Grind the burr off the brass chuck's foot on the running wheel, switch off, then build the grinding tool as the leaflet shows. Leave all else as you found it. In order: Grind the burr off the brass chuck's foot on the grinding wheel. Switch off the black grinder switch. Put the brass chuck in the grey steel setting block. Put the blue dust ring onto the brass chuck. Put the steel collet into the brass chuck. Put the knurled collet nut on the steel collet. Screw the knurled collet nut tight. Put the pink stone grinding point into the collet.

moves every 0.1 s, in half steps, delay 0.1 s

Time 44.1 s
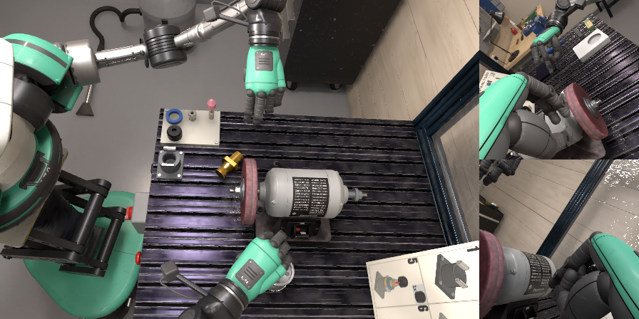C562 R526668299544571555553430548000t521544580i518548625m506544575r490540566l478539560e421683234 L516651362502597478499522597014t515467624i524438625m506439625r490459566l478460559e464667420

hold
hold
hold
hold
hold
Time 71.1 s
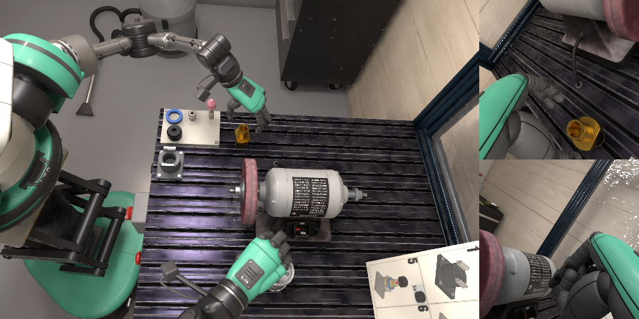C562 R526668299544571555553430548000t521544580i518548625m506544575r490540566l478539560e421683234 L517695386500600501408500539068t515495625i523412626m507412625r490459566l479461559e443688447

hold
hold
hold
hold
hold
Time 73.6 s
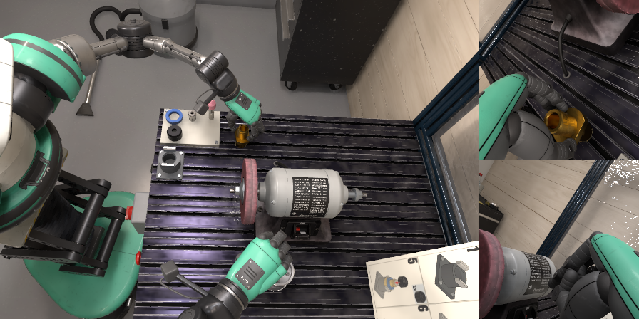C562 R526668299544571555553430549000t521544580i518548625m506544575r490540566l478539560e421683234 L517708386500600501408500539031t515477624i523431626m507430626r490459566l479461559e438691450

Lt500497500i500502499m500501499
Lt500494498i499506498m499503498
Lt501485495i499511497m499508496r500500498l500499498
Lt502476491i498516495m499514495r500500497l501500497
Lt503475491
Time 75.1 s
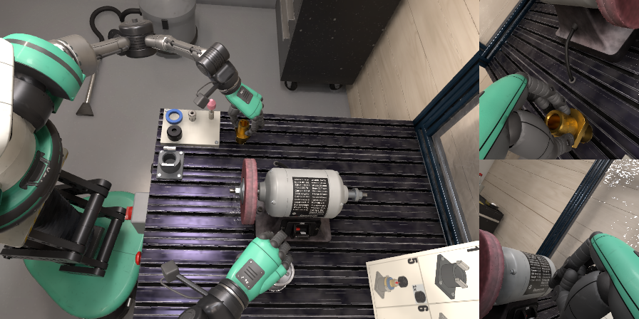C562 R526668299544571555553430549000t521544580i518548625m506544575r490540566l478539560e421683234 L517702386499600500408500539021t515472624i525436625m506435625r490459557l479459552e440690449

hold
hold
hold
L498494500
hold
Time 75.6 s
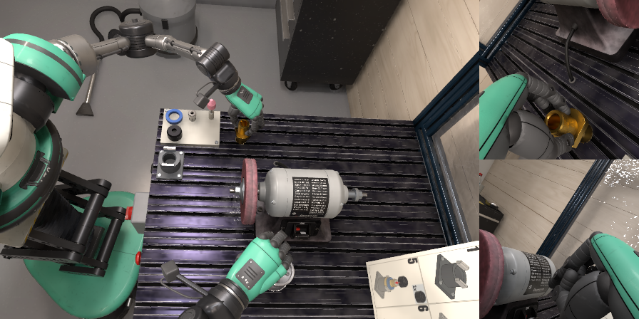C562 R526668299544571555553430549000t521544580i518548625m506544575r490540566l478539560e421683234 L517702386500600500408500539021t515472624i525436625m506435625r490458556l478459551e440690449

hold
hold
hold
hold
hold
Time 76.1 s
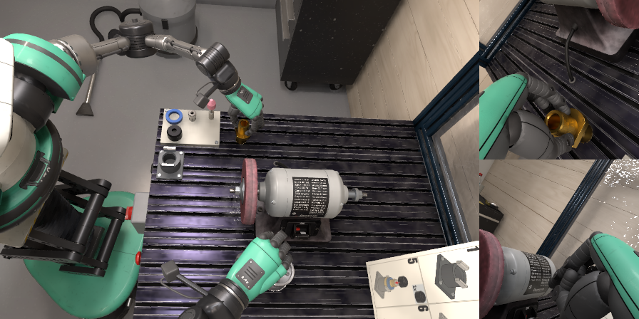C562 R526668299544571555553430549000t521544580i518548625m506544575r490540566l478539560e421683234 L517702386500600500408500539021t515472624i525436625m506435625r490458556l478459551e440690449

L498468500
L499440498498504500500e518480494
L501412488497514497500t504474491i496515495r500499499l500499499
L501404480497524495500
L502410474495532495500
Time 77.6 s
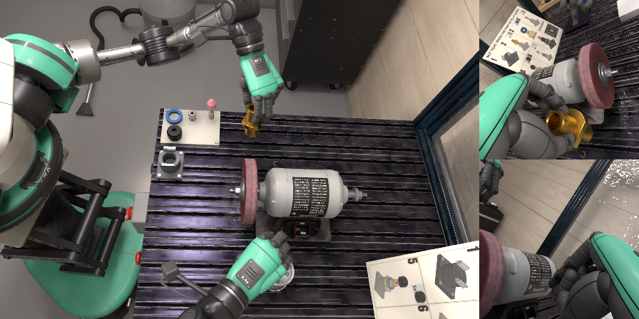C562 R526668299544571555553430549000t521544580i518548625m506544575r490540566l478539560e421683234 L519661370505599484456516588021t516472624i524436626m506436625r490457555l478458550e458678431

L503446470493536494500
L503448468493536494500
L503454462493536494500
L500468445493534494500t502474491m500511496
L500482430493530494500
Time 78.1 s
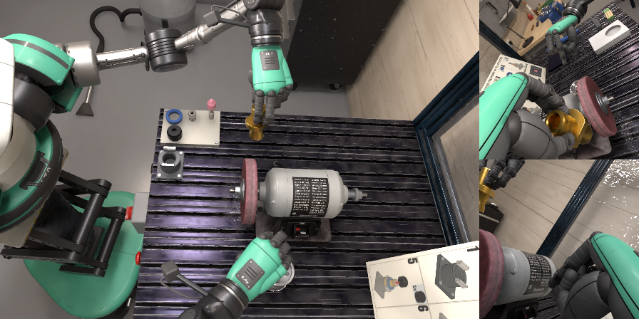C562 R526668299544571555553430549000t521544580i518548625m506544575r490540566l478539560e421683234 L520650361503597476487524596021t516472624i524436626m506436625r490457555l478458550e464669419

L499498434497518497500
L499506451
L500506475498500500500
L498500491
hold
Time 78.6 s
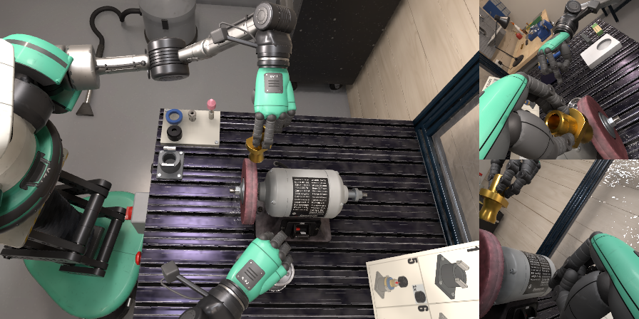C562 R526668299544571555553430548000t521544580i518548625m506544575r490540566l478539560e421683234 L520651348502596474498526596021t515472624i524436626m506436626r490457555l478458550e467667409

hold
hold
hold
hold
hold
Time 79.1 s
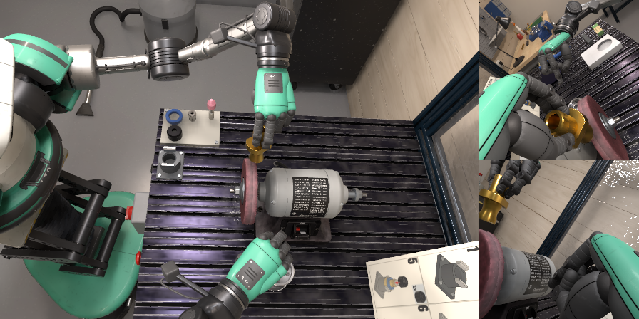C562 R526668299544571555553430548000t521544580i518548625m506544575r490540566l478539560e421683234 L520651348502596473498527596021t515472624i524436626m506436626r490457555l478458550e467668409

hold
hold
Lt501474491m500511495
hold
hold
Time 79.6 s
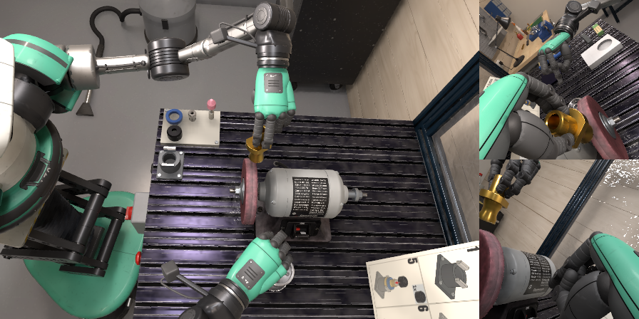C562 R526668299544571555553430548000t521544580i518548625m506544575r490540566l478539560e421683234 L520651348502596473498527596021t515472624i524436626m506436626r490457555l478458550e467668409

hold
hold
hold
hold
hold
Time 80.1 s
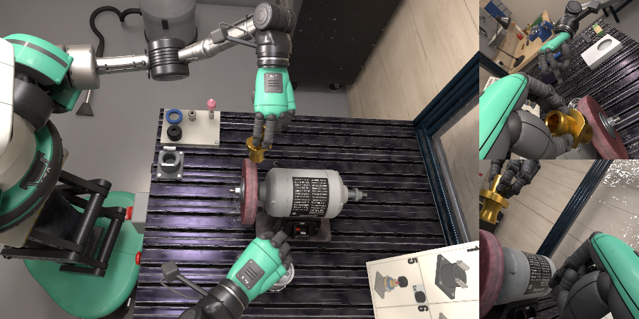C562 R526668299544571555553430548000t521544580i518548625m506544575r490540566l478539560e421683234 L520651348502596473498527596021t514472624i524436626m506435626r490457555l478458550e467668409

hold
hold
Lt504474490
hold
L497496497503500497500
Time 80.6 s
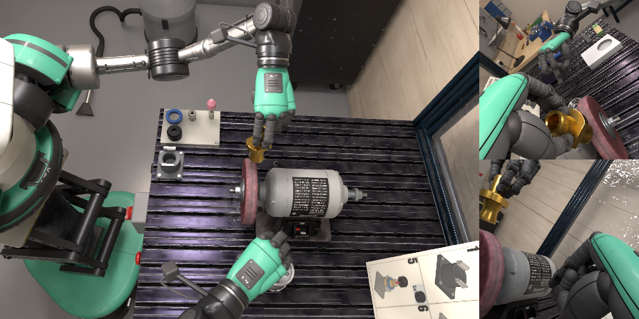C562 R526668299544571555553430548000t521544580i518548625m506544575r490540566l478539560e421683234 L520651348502596473498527596021t514472624i524436626m506435626r490457555l478458550e467668409

L494498492508500494500
L490498490512498493500
L491498488514498491500
L491496488515496489500
L491496486517496490500
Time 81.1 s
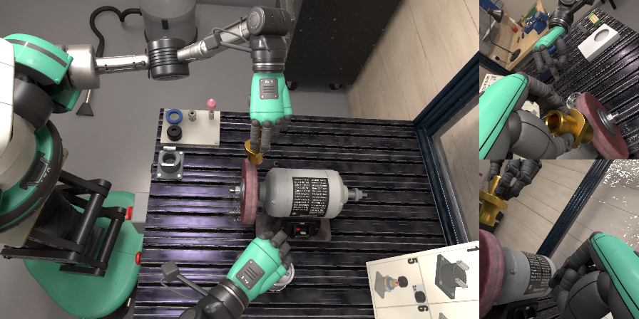C562 R526668299544571555553430548000t521544580i518548625m506544575r490540566l478539560e421683234 L519652346508598482498518598021t515472624i524436626m506435626r490457555l478458550e467667409

L491498488517498490500
L492498490514498491500
L494500492510498494500
L495500495
L497502497
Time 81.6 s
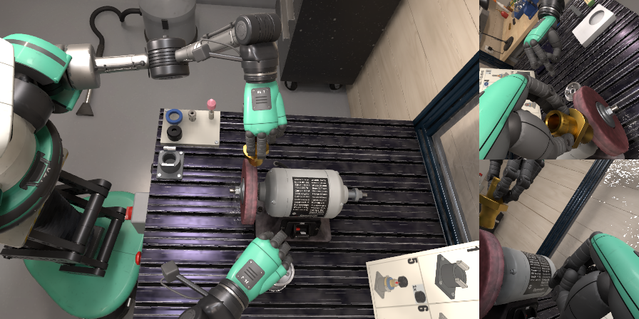C562 R526668299544571555553430548000t521544580i518548625m506544575r490540566l478539560e421683234 L518652344515599494497507600021t515472624i524436626m506435626r490457555l478458550e467665408

L499502498
L499502498
L499502498
L497502497
L498496501
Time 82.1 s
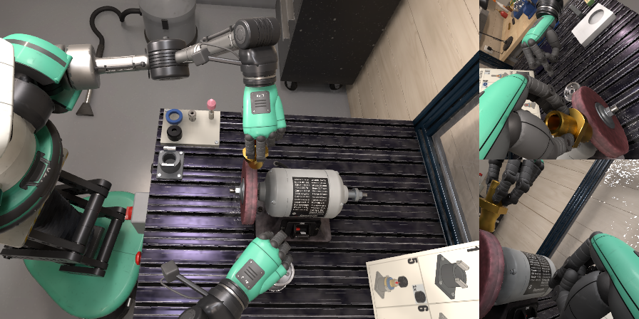C562 R526668299544571555553430548000t521544580i518548625m506544575r490540566l478539560e421683234 L518654343515599493497507600021t515472624i524436626m506436625r490457555l478458550e467666408

hold
hold
hold
hold
hold
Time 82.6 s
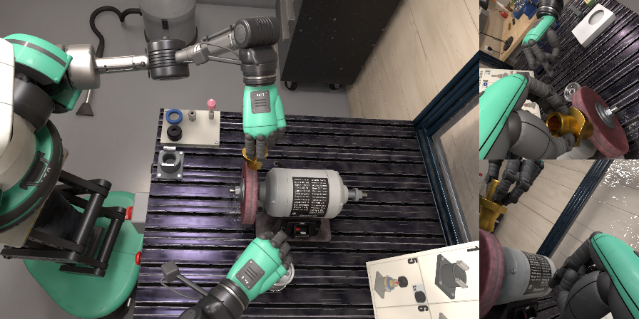C562 R526668299544571555553430548000t521544580i518548625m506544575r490540566l478539560e421683234 L518653343515599493497507600022t516473624i524436626m506436625r490457555l478458550e467666408

hold
hold
L500498502501502502500
L500498502503502505500
L500498500504502507500
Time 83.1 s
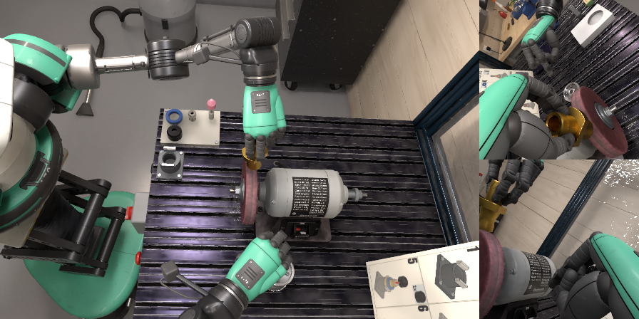C562 R526668299544571555553430548000t521544580i518548625m506544575r490540566l478539560e421683234 L518654344514599494498507600022t516473624i524436626m506436625r490457555l478458550e467666407

L500498498504500509500
L500500500504500509500
L501500502502502509500
L502500502502502509500
L502498500502502509500
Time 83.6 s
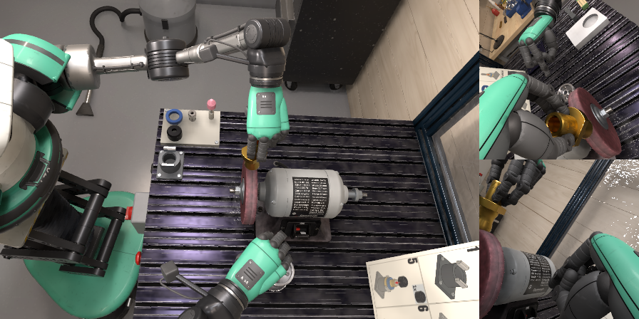C562 R526668299544571555553430548000t521544580i518548625m506544575r490540566l478539560e421683234 L518654344506600495498505600022t516473624i524436625m506436625r490457555l478458550e468663405

L500498500502500509500t501474490
L500500500502500509500
L500500502502502509500
L501498502502502509500
L502498500500502508500
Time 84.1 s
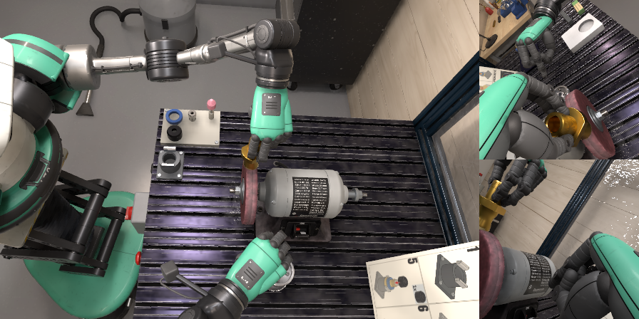C562 R526668299544571555553430548000t521544580i518548625m506544575r490540566l478539560e421683234 L518654344498600496499504600022t514473624i524436625m506435625r490457555l478458550e468660402

L502498500500500508500
L500498500500502510500
L500500502500502510500
L500498500498502508500
L500500502498500508500
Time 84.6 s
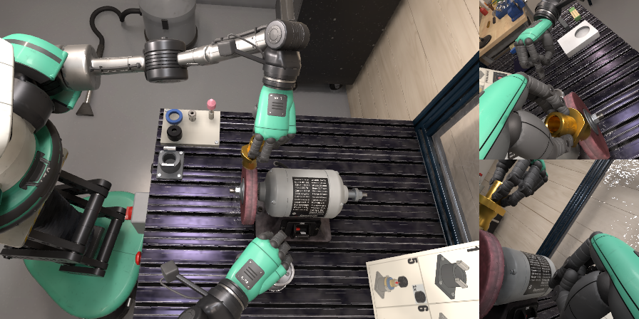C562 R526668299544571555553430548000t521544580i518548625m506544575r490540566l478539560e421683234 L518654344490599495500505600022t513473624i524436625m506435625r490457555l478458550e468658399

L500498502498500508500t505474491
L500498502496500507500
L502498500496500507500
L500500500496502507500
L500500502496502507500
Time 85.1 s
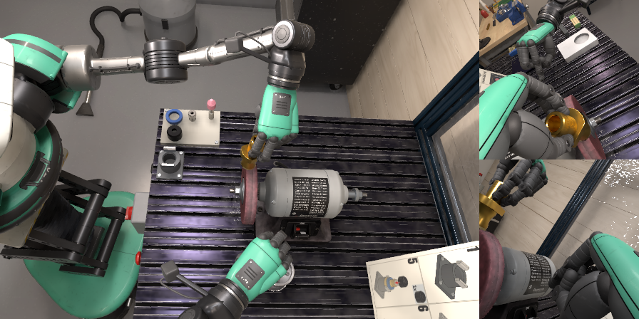C562 R526668299544571555553430549000t521544580i518548625m506544575r490540566l478539560e421683234 L518654344483598492500508600022t514473624i524436625m506435625r490457555l478458550e468657398

L500500502496500507500
hold
hold
hold
hold
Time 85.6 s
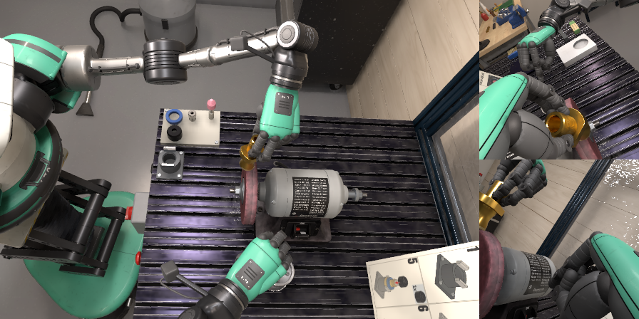C562 R526668299544571555553430548000t521544580i518548625m506544575r490540566l478539560e421683234 L518654344479597490500511599022t514473624i524436625m506435625r490457555l478458550e468656397

L500498502
L501498502500500502500
L501498502499500504500
L500498500497500505500
hold
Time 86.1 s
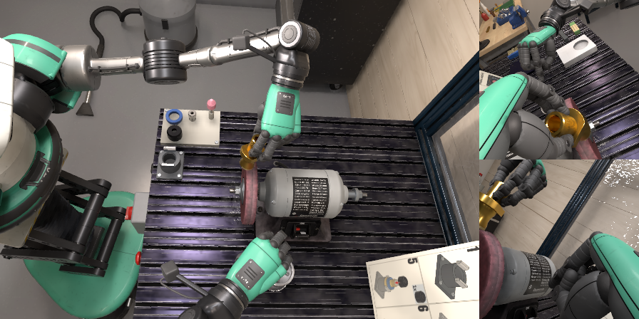C562 R526668299544571555553430548000t521544580i518548625m506544575r490540566l478539560e421683234 L518654344478597489500511599022t514473624i524436625m506435625r490457555l478458550e467656396

L500496500497500503500
L500496502497500503500
L500498502497500503500t505473490
L498498501497500503500
L498496501497500503500
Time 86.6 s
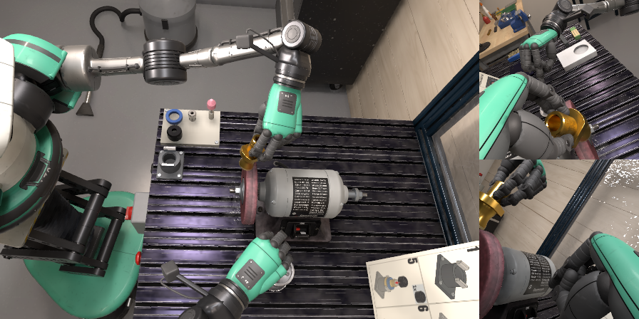C562 R526668299544571555553430548000t521544580i518548625m506544575r490540566l478539560e421683234 L519654344475596486500514599022t514473624i524436625m506435625r490457555l478458550e467656396

L498498501495500503500
hold
L500498500496500501500
L500498500495500503500
hold
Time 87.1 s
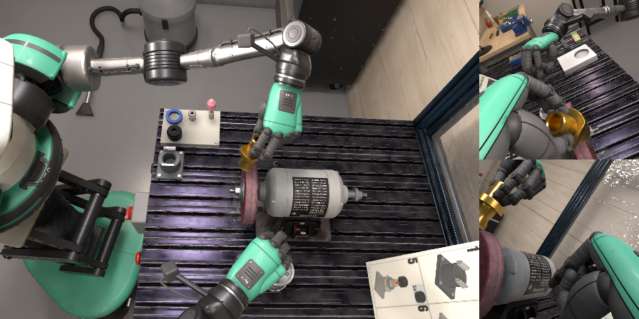C562 R526668299544571555553430548000t521544580i518548625m506544575r490540566l478539560e421683234 L518653344473595483499518598022t515473624i524436626m506435625r490457555l478458550e468657396

L498498501497500503500
L500498502496500501500
L500498502496500501500
L500498502496500501500
hold
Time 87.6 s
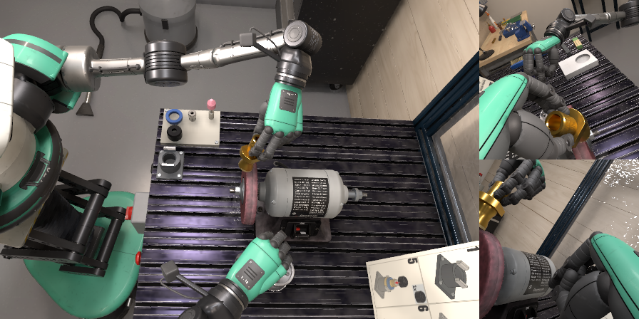C562 R526668299544571555553430548000t521544580i518548625m506544575r490540566l478539560e421683234 L518654344471593479499522598022t515473624i524436626m506435625r490457555l478458550e468658397

L498498501496498501500
L498498501496498501500
L500498502496500501500
L500498502496500501500
hold
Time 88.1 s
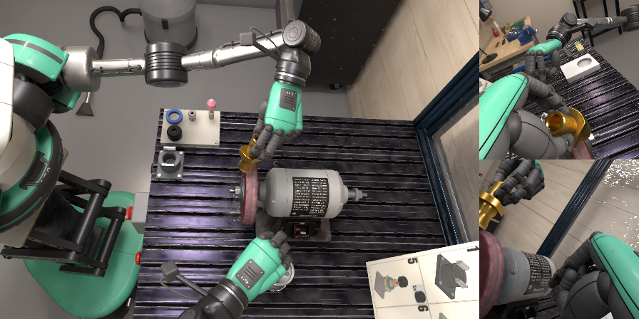C562 R526668299544571555553430549000t521544580i518548625m506544575r490540566l478539560e421683234 L519653344470592475499525597022t515473624i524436626m506435625r490457555l478458550e468660398

L498498501496498501500
hold
L500496502496500499500
L500496502496500499500
L498498501494498499500
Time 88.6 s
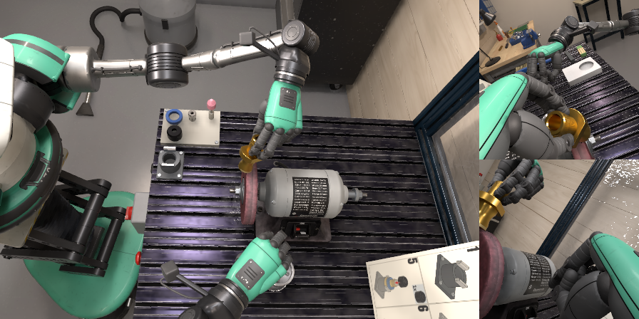C562 R526668299544571555553430548000t521544580i518548625m506544575r490540566l478539560e421683234 L519653344470591472498529596022t515473624i524436626m506435625r490457555l478458550e468661399

hold
L498498501496500499500
L500498502496500501500
L500498502496498499500
L500498502496498499500
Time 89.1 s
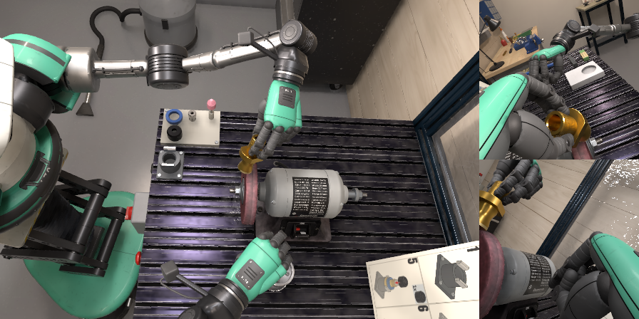C562 R526668299544571555553430548000t521544580i518548625m506544575r490540566l478539560e421683234 L518653344471590468497533594022t515473624i524436626m506435625r490457555l478458550e468664400

L498498501496498499500
L498498501496500499500
L498498501497500497500
L498496501497498497500
L498498501496498499500
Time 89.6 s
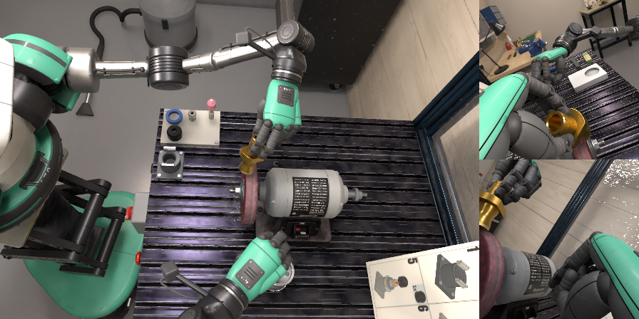C562 R526668299544571555553430548000t521544580i518548625m506544575r490540566l478539560e421683234 L518654344473590465497536593022t515473624i524436626m506435625r490457555l478458550e468667402

L500498502494498499500
hold
L498498501497500497500
L498498500497500497500
L498498501497498497500
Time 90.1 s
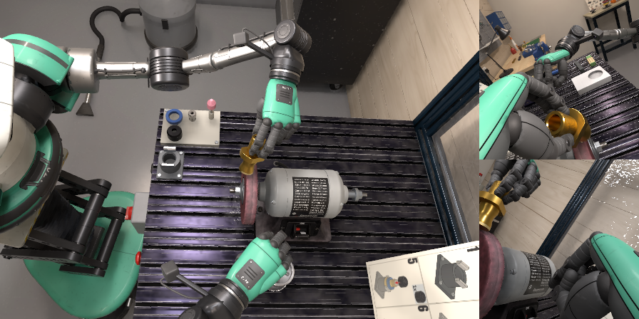C562 R526668299544571555553430548000t521544580i518548625m506544575r490540566l478539560e421683234 L518654344475589461496539592022t515473624i524436626m506435625r490457555l478458550e468669403

L498498501497498497500
L498498501497498495500
L498496501497498495500
L500498502497498497500
hold
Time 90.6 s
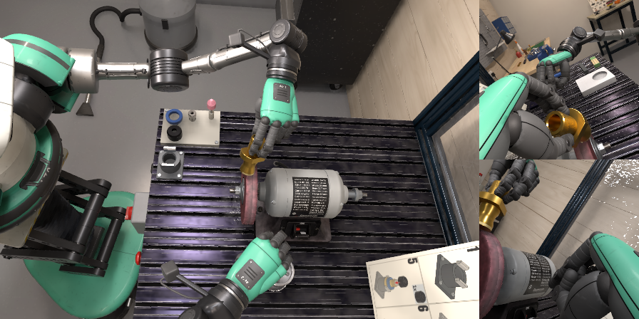C562 R526668299544571555553430548000t521544580i518548625m506544575r490540566l478539560e421683234 L518653344479588458496542591022t515473624i524436626m506436625r490457555l478458550e468672405

hold
hold
hold
L498496500500500498500
L496498499499500496500
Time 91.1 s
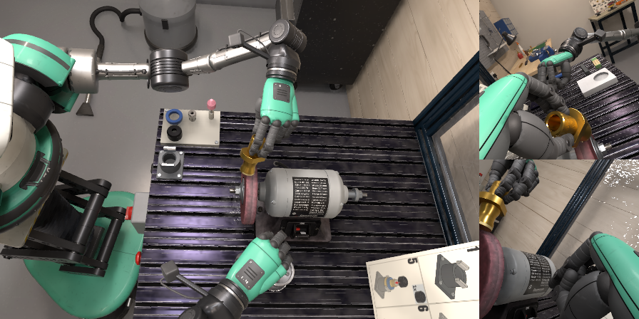C562 R526668299544571555553430548000t521544580i518548625m506544575r490540566l478539560e421683234 L518654344479588457496543590022t515473624i524436626m506436625r490457555l478458550e467673405

L496498499495498495500
L496498501495498495500
L498500501496496493500
L498498501497496493500
L498500502497498493500
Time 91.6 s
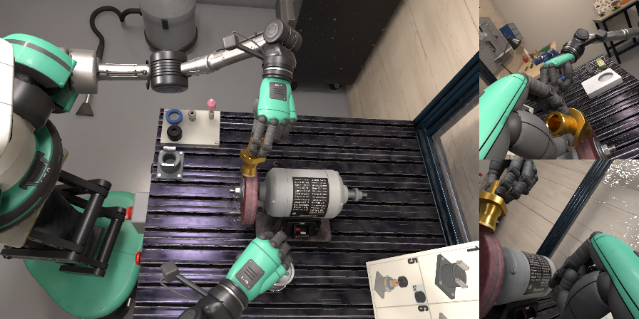C562 R526668299544571555553430548000t521544580i518548625m506544575r490540566l478539560e421683234 L518653344485587454496546589022t515473624i524436626m506435625r490457555l478458550e467675406

L498500501497498493500
L498500501498498491500
L498500501498496491500
L498500501498496491500
L498498502497498493500
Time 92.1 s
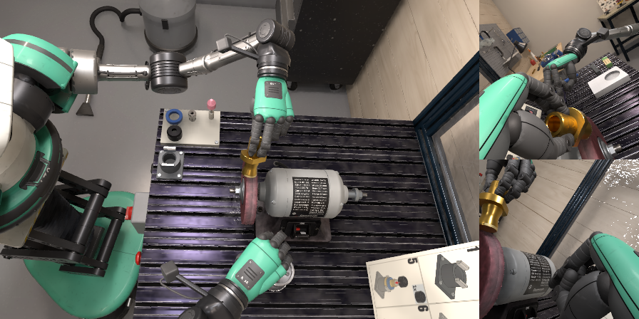C562 R526668299544571555553430548000t521544580i518548625m506544575r490540566l478539560e421683234 L518653344492587451497549587022t515473624i524436626m506435625r490457555l478458550e466679408

L498500502499498494500
L498500501500498492500
L498500501500496492500
L498500501500496492500
L498498501502496492500
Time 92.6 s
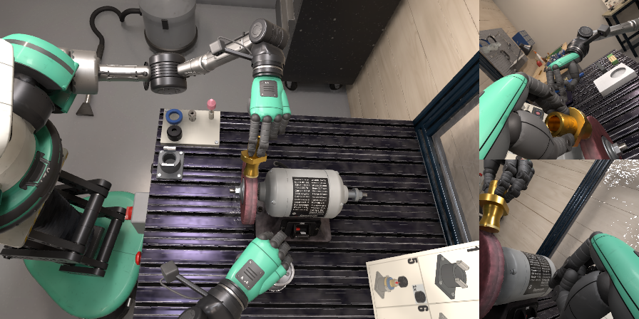C562 R526668299544571555553430548000t521544580i518548625m506544575r490540566l478539560e421683234 L518654344499586450498550586022t515473624i524436626m506436625r490457555l478458550e465681410

L498500501502498490500
L498500501502498490500
L498500500502498492500
L498500500502496492500
L498500500504496493500
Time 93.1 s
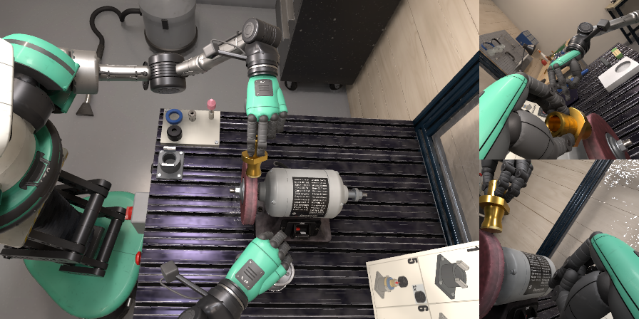C562 R526668299544571555553430548000t521544580i518548625m506544575r490540566l478539560e421683234 L518654344506587450500550587022t516473624i524436626m506436625r490457555l478458550e465683412

L498500501504498493500
L498500501504498493500m500510496
L500500502504498493500
L500500502504496493500
L498500500506496493500
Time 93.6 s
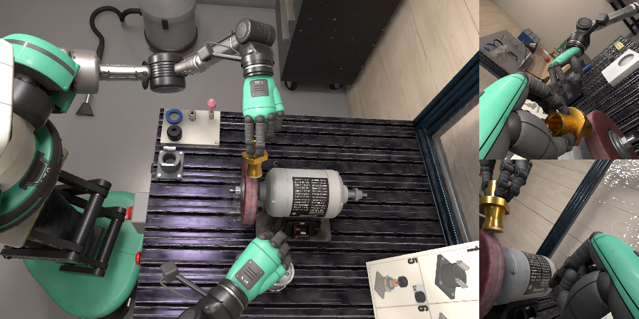C562 R526668299544571555553430548000t521544580i518548625m506544575r490540566l478539560e421683234 L518654344513587452501548588022t516473624i524436626m506436625r490457555l478458550e464684413

L498500500506498493500
L498500500506498493500
L498500501506498493500
L498500501505498495500
hold
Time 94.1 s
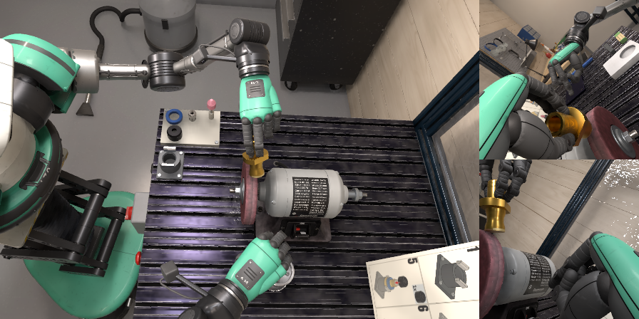C562 R526668299544571555553430548000t521544580i518548625m506544575r490540566l478539560e421683234 L517653343520587456502545589022t516473624i524436626m506436625r490457555l478458550e464684414

hold
hold
L500500500502500499500
L501500502503498497500
L501500502505498495500
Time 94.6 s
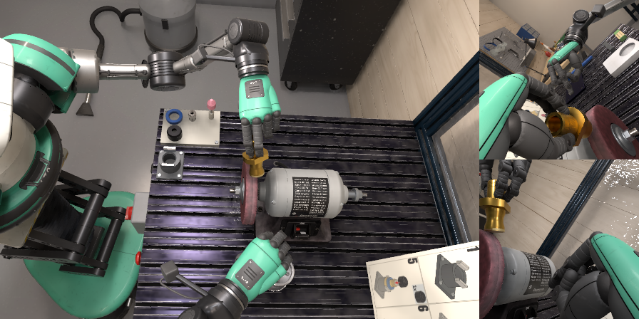C562 R526668299544571555553430548000t521544580i518548625m506544575r490540566l478539560e421683234 L518653343521588457502544590022t516473624i524436626m506436625r490457555l478458550e464684414

L499498504505498495500
L498498501505498497500
L498498500505498497500t502473490i497516495m500510497
L498498500505498497500
L500498500505498497500
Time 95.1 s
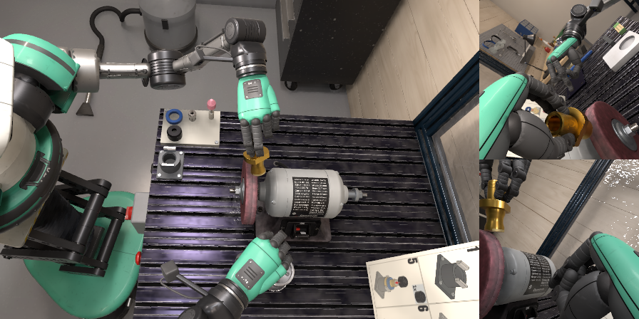C562 R526668299544571555553430548000t521544580i518548625m506544575r490540566l478539560e421683234 L518654344525588460501541591022t516473624i523436626m507436625r490457555l478458550e464683415

L500498502505498497500
L500498500505498497500
L498498500505498497500
L498498500505498497500
L498500500505500497500
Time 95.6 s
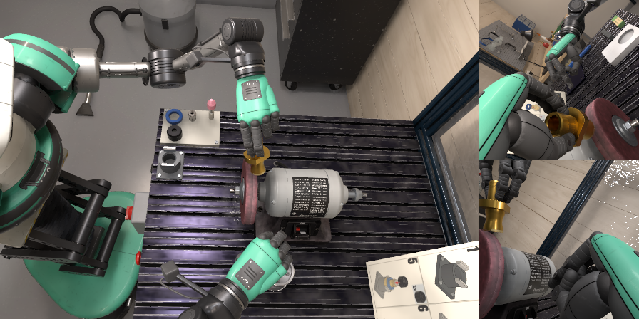C562 R526668299544571555553430548000t521544580i518548625m506544575r490540566l478539560e421683234 L518653344527589464500537593022t516473624i523436626m507436626r490457555l478458550e464682415

L498498500505500497500t501473491i498516495
L498498500506500499500
L498498500506498499500
L500498500504498499500
L500500500505498497500
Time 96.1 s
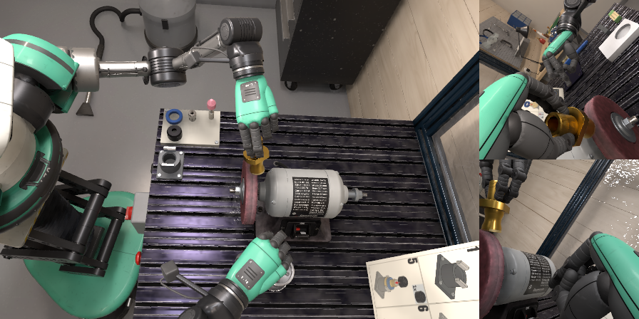C562 R526668299544571555553430548000t521544580i518548625m506544575r490540566l478539560e421683234 L518653344529590468500533594022t516472624i523435626m507435626r490457555l478458550e464681415

hold
L498498501506500499500
L498498500506500499500
L498498500506498499500
L498498500504498499500t500474490m500510495
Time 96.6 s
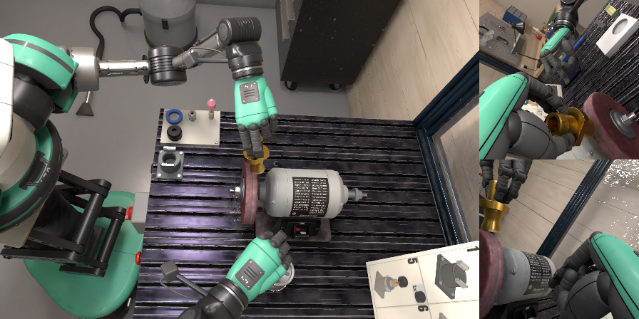C562 R526668299544571555553430548000t521544580i518548625m506544575r490540566l478539560e421683234 L518653344530591472500529596022t516472624i523435626m507435626r490457555l478458550e465679415

L500500500506498499500
L500498500
L500498500506500501500
L500498500506500501500
L498498500506500501500
